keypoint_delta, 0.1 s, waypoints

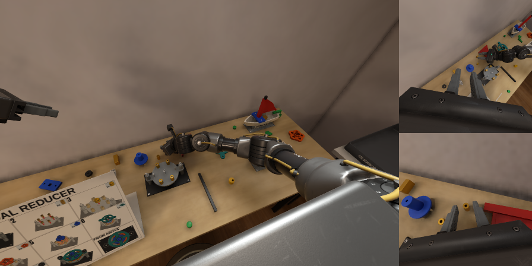R -180 667 506, -58 66 48, 63 0 77, 34. L -429 296 345, 32 77 56, 87 0 -49, 23. Base. Camera 711, 0 75 66, 100 0 0

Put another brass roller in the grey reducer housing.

R492519506500499501500499501 L501500500 B500500500
